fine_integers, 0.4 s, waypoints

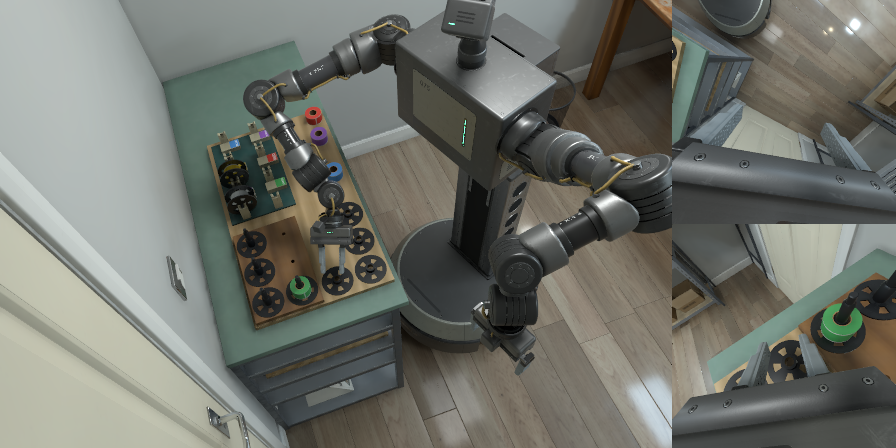R 527 1 101, 50 56 -66, 73 -68 -3, 41. L 438 491 366, 0 0 -100, 0 100 0, 110. Base. Camera 834 691 1500, -24 -48 -84, -79 60 -12
52739,143,10110,-23760,-10133,-10557,4138,43837,49050,36563,2,31416,-19,11000,0,0,0

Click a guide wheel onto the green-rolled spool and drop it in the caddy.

52015,13,6506,-21809,-10259,-12505,4138,43813,49045,36591,2,31416,-5,11000,14,0,7
